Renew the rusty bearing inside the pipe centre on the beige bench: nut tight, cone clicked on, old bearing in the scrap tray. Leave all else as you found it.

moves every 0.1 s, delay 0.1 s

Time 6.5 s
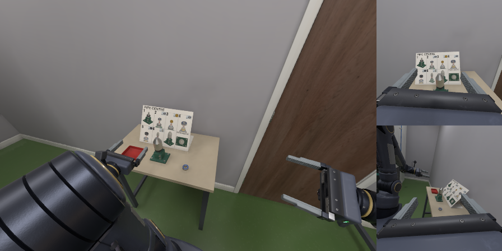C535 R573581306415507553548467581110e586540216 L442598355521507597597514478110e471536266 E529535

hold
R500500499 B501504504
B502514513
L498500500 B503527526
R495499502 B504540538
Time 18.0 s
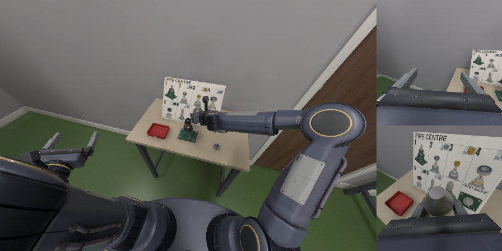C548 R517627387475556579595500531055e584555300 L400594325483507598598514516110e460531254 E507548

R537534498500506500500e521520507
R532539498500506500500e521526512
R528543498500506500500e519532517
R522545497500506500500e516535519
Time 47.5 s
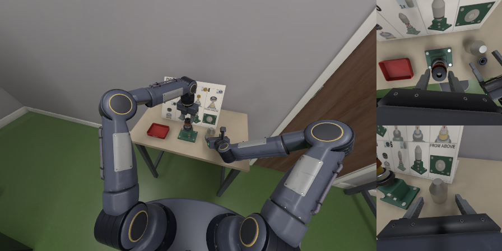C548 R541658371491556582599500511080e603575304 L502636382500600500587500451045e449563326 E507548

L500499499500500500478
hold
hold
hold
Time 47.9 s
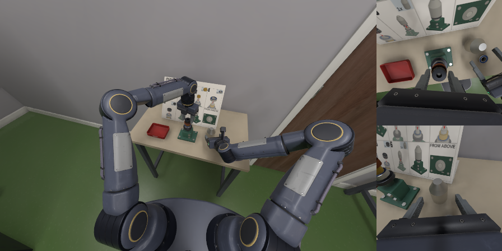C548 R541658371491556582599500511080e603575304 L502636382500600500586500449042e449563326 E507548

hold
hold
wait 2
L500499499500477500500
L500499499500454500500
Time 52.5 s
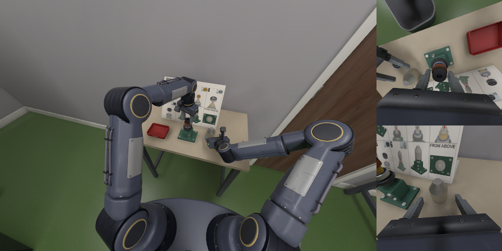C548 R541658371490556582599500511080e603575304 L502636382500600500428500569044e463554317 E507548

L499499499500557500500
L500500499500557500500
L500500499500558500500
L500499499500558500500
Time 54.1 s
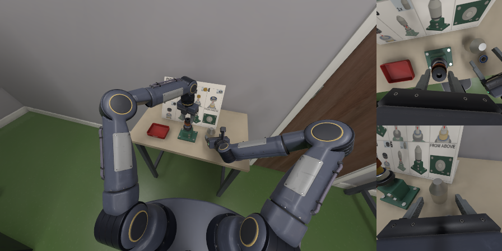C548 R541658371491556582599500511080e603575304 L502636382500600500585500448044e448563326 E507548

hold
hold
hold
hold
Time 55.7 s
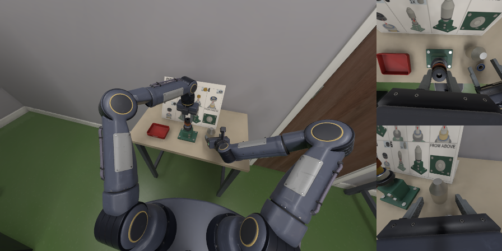C548 R541658371491556582599500511080e603575304 L502636382500600500597500475034e450562325 E507548

L500499498500448500500
L500499498500447500500
L500499498500447500500
L500499498500447500500
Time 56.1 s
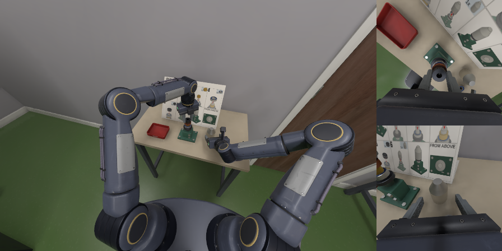C548 R541658371491556582599500511080e603575304 L502636382500600500587500549034e453559323 E507548

L500499498500447500500
L500499498500448500500
L500499498500448500500
L500499498500448500500
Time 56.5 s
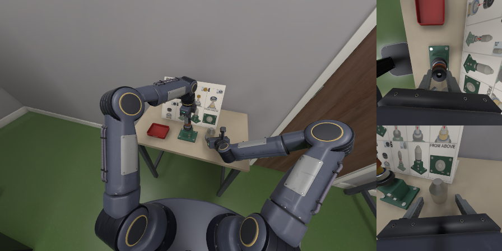C548 R541658371491556582599500511080e603575304 L502636382500600500521500598034e458556320 E507548

L500499498500447500500
L500499498500447500500
L500499498500446500500
L500499498500448500500
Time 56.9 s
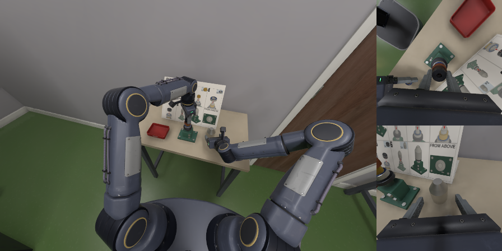C548 R541658371491556582599500511080e603575304 L502636382500600500455500589034e461555318 E507548

L500499497500447500500
L500499497500448500500
L500499497500447500500
L500499497500447500500
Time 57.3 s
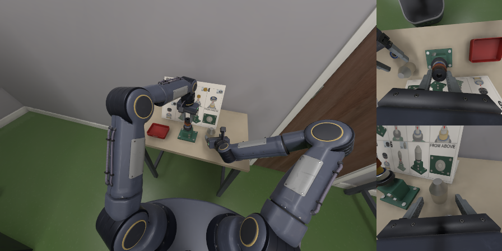C548 R541658371491556582599500511080e603575304 L502636382500600500406500534034e466553316 E507548

L500499497500448500500
L500499497500448500500
L500498497500446500500
L500497497500443500500
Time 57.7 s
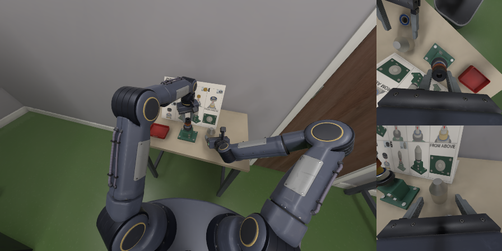C548 R541658371491556582599500511080e603575304 L502636382500600500408500460034e471552314 E507548

L500496497500443500500
L500497498500446500500
L500498499500465500500
L499499500500487500500
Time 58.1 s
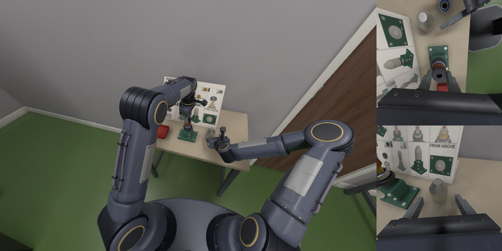C548 R541658371491556583599500511080e603575304 L502635382500600500466500406034e477552311 E507548

hold
L499499499
hold
hold
L499499499
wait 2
R498489497500498500500 L498488500501500500500
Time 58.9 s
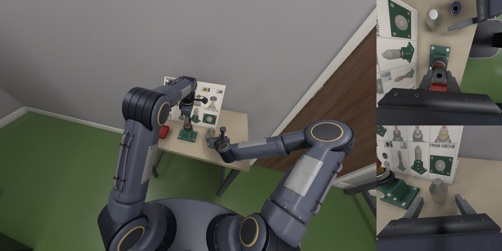C548 R541658371491556582599500511080e603575304 L502635382500600500477500403034e477552311 E507548

R495478495499496500500 L496477501504500500500
R488467494498495499500 L487467505509500500500
R479462494497494499480 L477463511513500500500
R470462496497493499500 L467463516515500501500
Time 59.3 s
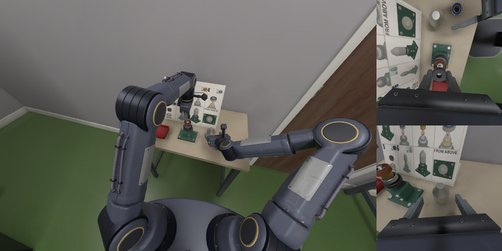C548 R538648369486557581599500517080e600562297 L498625384499600509477508403034e473546305 E507548

R463465499497492499500 L460465519516500501500
R459471502497492499500 L457469519516500501500
R457476504497492499500 L456472519516500501500
R456480506497493500500 L454473521516500501500
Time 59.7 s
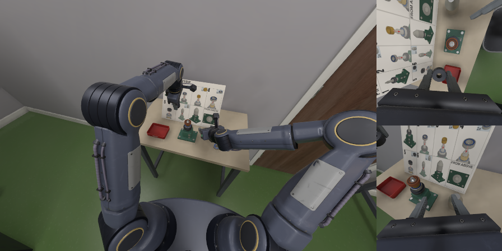C548 R525636369479561577596499526060e592554293 L485613391499596528477527407034e466541300 E507548

R459485508498493500500 L454474521516500501500
R467491509498494500500 L453475521517499501500
R479496508498496499500 L455476520516500501500
R490498504 L454477520516500501500
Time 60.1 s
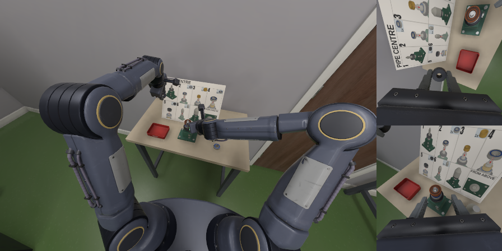C548 R508630373472564572593500536060e583552297 L465602400497587550476548416034e456538294 E507548

L453477520516500501500
L453478520517500501500
L454478520517500501500
L455478519516499501500
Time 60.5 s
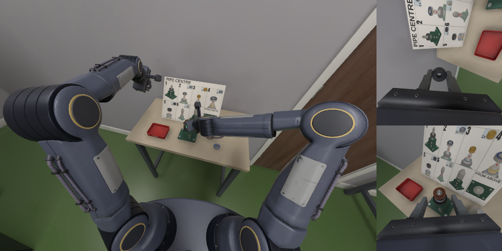C548 R506630374472565571593500537060e581553299 L445593409497573569475566429034e447537291 E507548

R500499499 L458479517515499501500
L467483513512500501500
L477488508508500501500
L489493504504500501500
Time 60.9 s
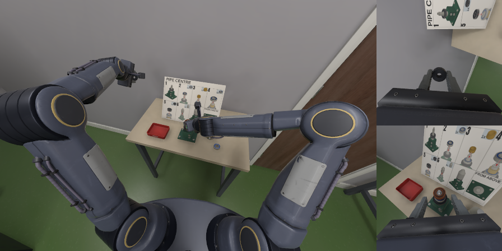C548 R506630374472565571593500537060e582553299 L428585417495557582475579444034e440538291 E507548

L497497501502500500500
hold
L501499498
hold
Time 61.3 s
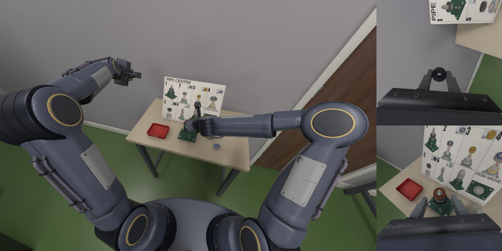C548 R506630374472565571593500537060e581553299 L425583418495553584474581447034e438539292 E507548

hold
L502499498
hold
L502499499
hold
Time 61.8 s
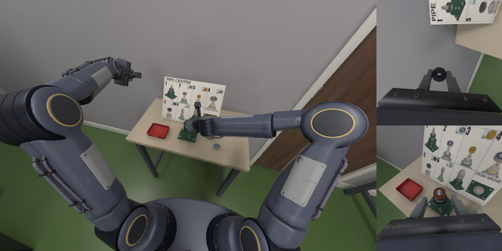C548 R506630374472565571593500537060e581553299 L425583418495553584474581447034e438539291 E507548

hold
hold
R498506506
R495513514
R493517518
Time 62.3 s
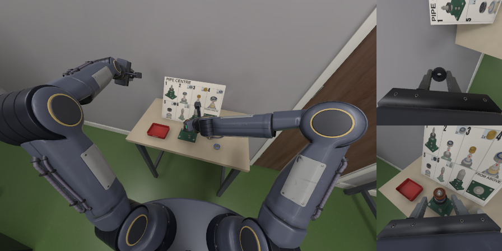C548 R505630375472565571593500537060e581554300 L425583418495553584474581447034e438539292 E507548

R493515517
R495512513
R497508509
R498504505
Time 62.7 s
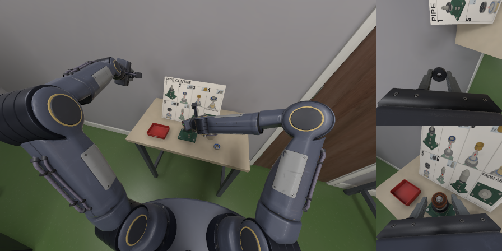C548 R502637382472565571593500537060e578560307 L425583418495553584474581447034e438539291 E507548

hold
hold
R501499498501500500460
R501499499501500500460
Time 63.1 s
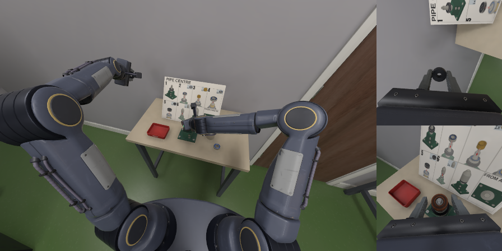C548 R502639384472565571593500537060e577561309 L425583418495553584474581447034e438539291 E507548

R501499499500500501460
hold
R501499499500500500460
R500499499500500500460
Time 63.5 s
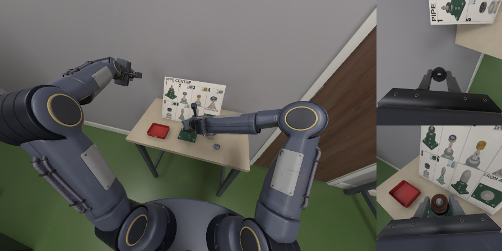C548 R502638384471564571593500537041e578561309 L425583418495553584474581447034e438539291 E507548

hold
hold
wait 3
R501490499
R500481499
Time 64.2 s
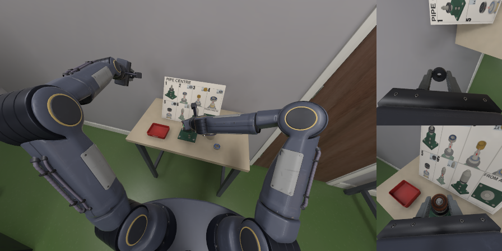C548 R502638384471564571593500537040e578561309 L425583418495553584474581447034e438539291 E507548

R497477499500502500500
R491480501500504500500
R479490504500506500500
R466501507500508500500
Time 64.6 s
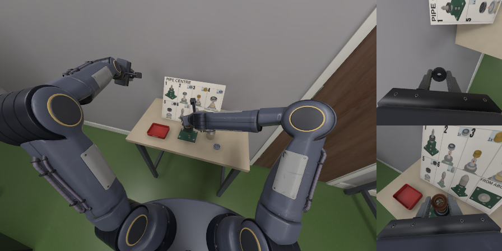C548 R500631384473564572594500535040e576557306 L425583418495553584474581447034e438539292 E507548

R458511509501510500500
R454517510501511500500
R456521510501511500500
R456523509500511500500
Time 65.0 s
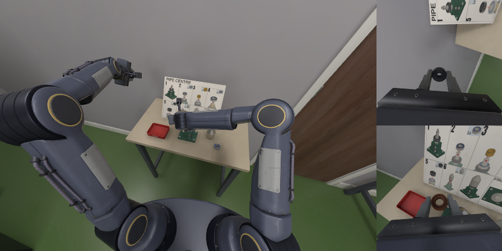C548 R484634388483564575598500522040e558563314 L425583418495553584474581447034e438539291 E507548

R458525509500511500500
R458528508501511500500
R461529508501511500500
R466528507501510500500
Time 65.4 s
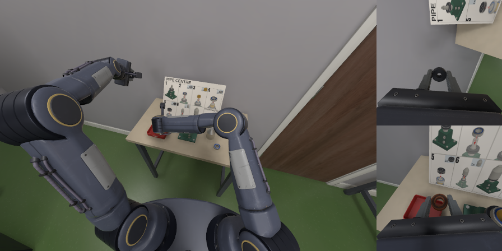C548 R463647393497565576600500504040e529581320 L425583418495553584475581447034e439539291 E507548

R475524505501507500500
R484518503501505500500
R493509501
R499502499
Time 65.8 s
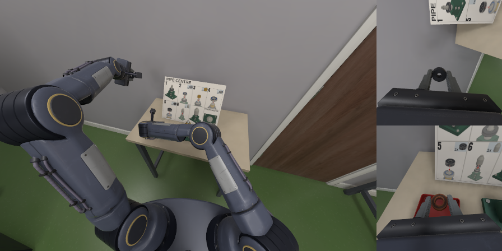C548 R454656395505564576600499494040e518591319 L425583418495553584474581447034e439539291 E507548

R501499499500500501500
hold
R501501499
R501509499
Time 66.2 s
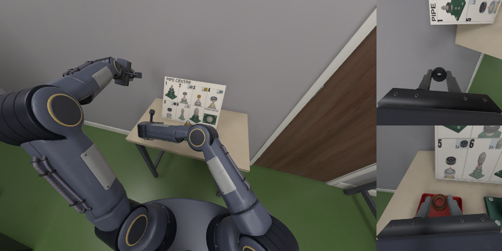C548 R453657395505564576600500493040e517592319 L426583418495553584474581447034e439539291 E507548

R501518499
R501523499
R501523499
R501517499
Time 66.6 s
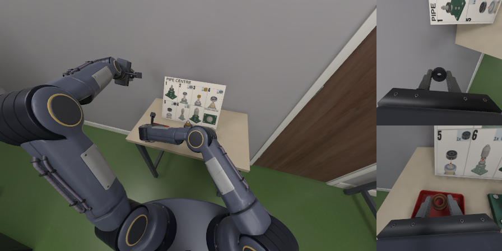C548 R453664395505564576600500493040e516595319 L425583418495553584474581447034e439539291 E507548

R501511499
hold
R501501499
hold
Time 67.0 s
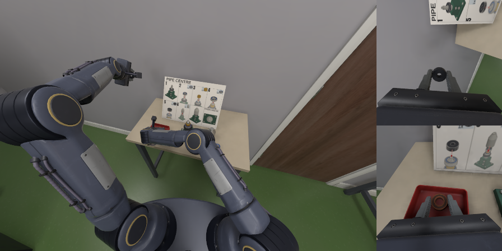C548 R453669395505564576600500493040e515599319 L425583418495553584474581447034e439539291 E507548

hold
R501500498500500500513
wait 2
R501499499
hold
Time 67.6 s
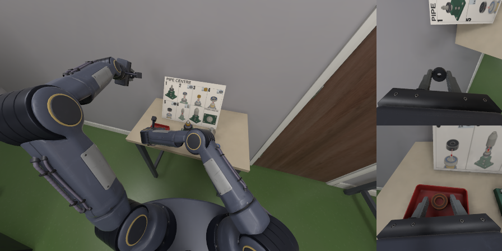C548 R453670395505564576600500493053e515599319 L425583418495553584474581447034e439539291 E507548

hold
hold
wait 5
R502487499
R503475497
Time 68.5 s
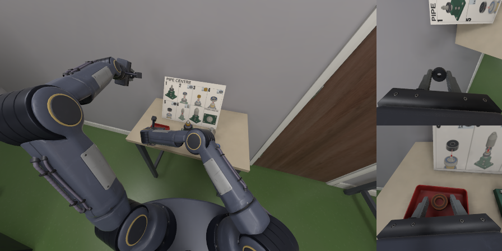C548 R453669395505564576600500493053e515599319 L425583418495553584474581447034e439539291 E507548

R508465489501499500500
R515462480
R526465475501499500500
R535472473501498500506
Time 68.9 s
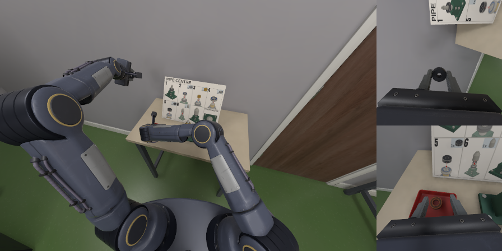C548 R458655390504564577600500494053e521587319 L426583418495553584474581447034e439539291 E507548

R542480473501498500500
R546485473501499500500
R548490473501499500500e541473494
R550492473501498500500
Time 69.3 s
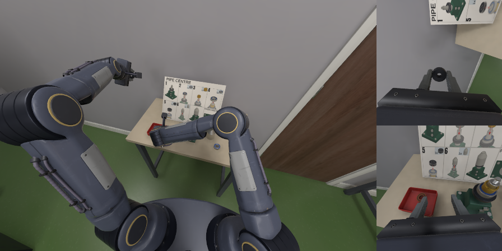C548 R475647379502562578600500497059e536571317 L425583418495553584474581447034e439539291 E507548

R549496475
R550498476501499499500
R550501476501499499500
R550503477501498500500
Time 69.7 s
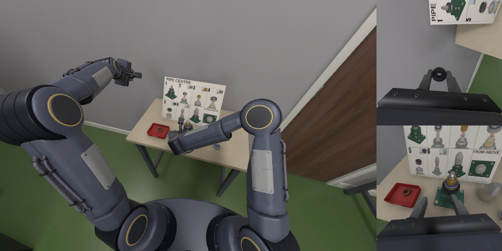C548 R495646369500561580600500500059e553561312 L425584418495553584474581447034e438539292 E507548

R551504478
R551506478501499500500
R550508480501498500500
R550510481501498500500
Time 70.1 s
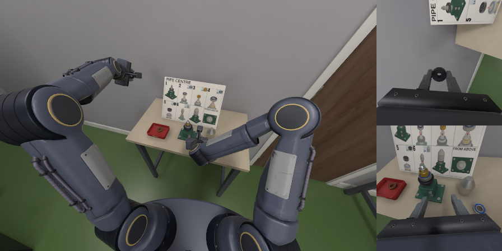C548 R516648360498559580600500503059e568555306 L425584418495553584474581447034e438539292 E507548

R550513482501499500500
R548516484501499500500
R547520487501498500500
R543522490501498500500
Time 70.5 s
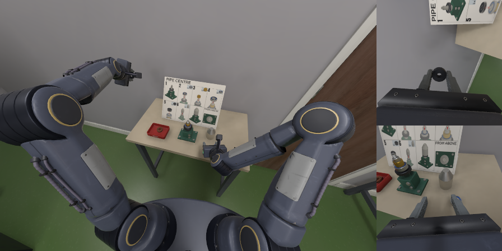C548 R539655352495558581600500506059e586557301 L425583418495553584474581447034e438539292 E507548

R532521494
R520517498
R509509500
R503503500
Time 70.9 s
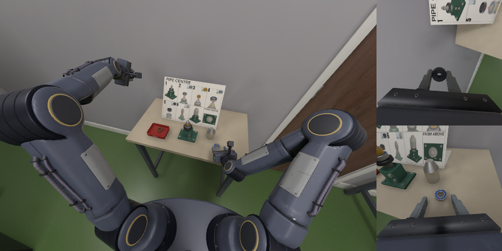C548 R548662351495558581600500506059e593562302 L425583418495553584474581447034e438539292 E507548

hold
hold
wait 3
R500500500
hold
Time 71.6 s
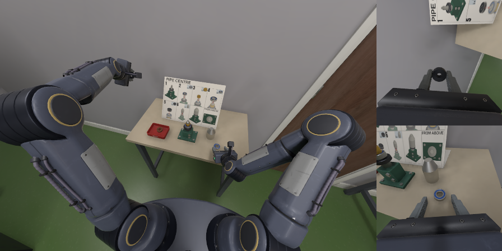C548 R549662351495558581600500506059e594563302 L425583418495553584474581447034e438539292 E507548

hold
R500499499
hold
R500503503501499500500
R500509509
R501514515500500500500
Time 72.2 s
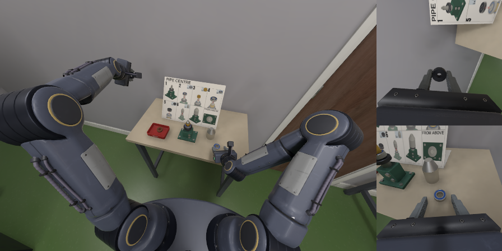C548 R549664353494557582600500507059e594564303 L425583418495553584474581447034e438539292 E507548

R500514517
R499512515
R499509511
R500505507
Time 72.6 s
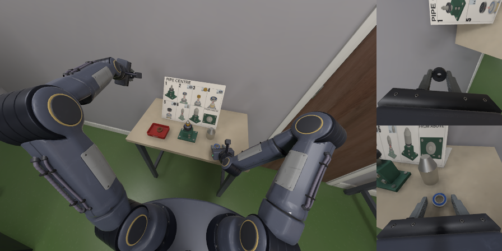C548 R548669360494558582600500507059e594570308 L425584418495553584474581447034e438539292 E507548

hold
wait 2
R500499499500500500460
R500499500500500500460
R500499500500500500460
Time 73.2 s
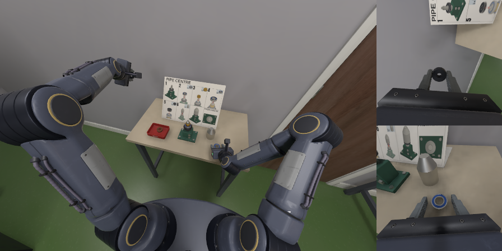C548 R548670361494558582600500507059e594571309 L425583418495553584474581447034e438539292 E507548

hold
R500499499501500500460
R500499499501500500490
R500499499500500500490
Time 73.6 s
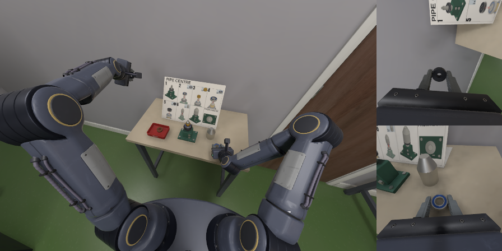C548 R548670361494557582600500507040e594571309 L425583418495553584474581447034e438539292 E507548

R500499499500500500490
hold
hold
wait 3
R500489499500499500500
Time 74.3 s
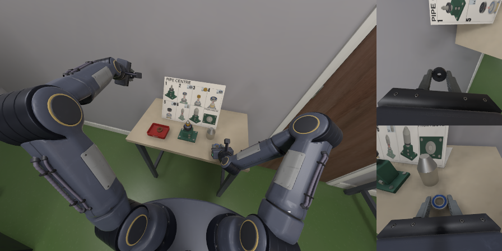C548 R548670361494557582600500507040e594571309 L425583418495553584474581447034e438539292 E507548

R499477500500498500500
R494464502500496500500
R488457504500495500500 L500499498
R481453507500494500500
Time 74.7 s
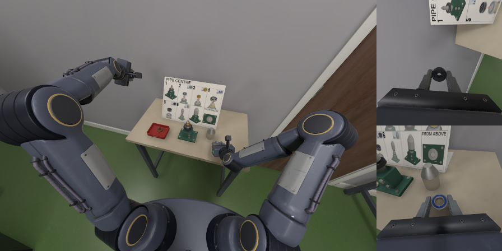C548 R547662362492557582600500510040e594563302 L425583418495553584474581447034e438539291 E507548

R476455511500493500500
R470459514500493500500
R467463516500494500500
R464468517500494500500
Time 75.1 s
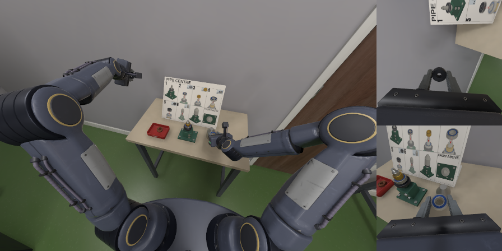C548 R537644366484558580598500519040e587549290 L425584418495553584474581447034e438539292 E507548

R461471518501493500500
R457476520501493500500e472493505
R458482520500494500500e471497509
R457488520500494500500e473502515
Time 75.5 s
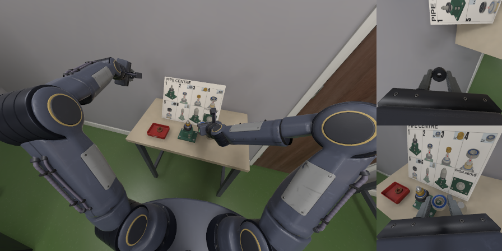C548 R521632375477557579596500528040e577545290 L425584418495553584474581447034e438539292 E507548

R459495519500494500500e474506519
R468503514501495501500e481509519
R480507509501497501500e489510516
R492504503e496507509
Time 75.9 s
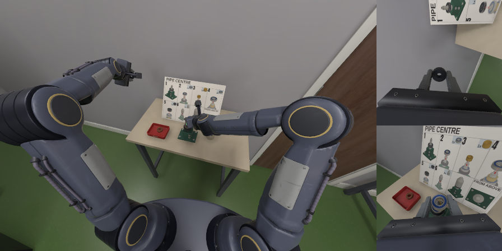C548 R504630382470557576593500536040e567547296 L425584418495553584474581447034e438539291 E507548

R498500500e499503504
R501499499500500500500e501501501
R501500499
hold
